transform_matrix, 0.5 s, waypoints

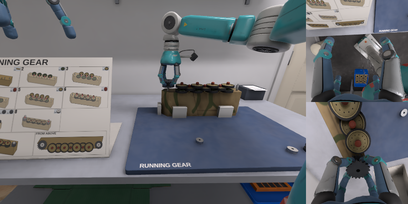R 484 -471 961, 1 2 -100, 24 97 2, 23, tips 0 -16 121, 17 0 121, 0 21 122, -18 0 121. L 416 -52 1112, 0 0 -100, 0 -100 0, 126, tips 0 73 123, 73 0 123, 0 -73 123, -73 0 123. Base. Head -43 21. Camera 145 -63 1078, 68 -64 -36, -68 -73 0
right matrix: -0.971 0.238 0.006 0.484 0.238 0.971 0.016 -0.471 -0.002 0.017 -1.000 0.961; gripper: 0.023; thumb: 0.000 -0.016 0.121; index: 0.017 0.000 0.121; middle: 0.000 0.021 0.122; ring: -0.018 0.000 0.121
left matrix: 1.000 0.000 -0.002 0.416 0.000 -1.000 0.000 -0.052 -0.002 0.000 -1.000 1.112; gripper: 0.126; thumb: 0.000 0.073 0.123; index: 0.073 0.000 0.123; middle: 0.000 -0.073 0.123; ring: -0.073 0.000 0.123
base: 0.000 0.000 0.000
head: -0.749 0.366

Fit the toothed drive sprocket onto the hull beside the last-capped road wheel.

right matrix: -0.971 0.238 0.005 0.483 0.238 0.971 0.015 -0.471 -0.001 0.016 -1.000 0.948; gripper: 0.008; thumb: 0.000 -0.008 0.118; index: 0.008 -0.001 0.117; middle: 0.001 0.008 0.117; ring: -0.012 -0.001 0.119
left matrix: 1.000 0.000 -0.001 0.416 0.000 -1.000 0.000 -0.051 -0.001 0.000 -1.000 1.112
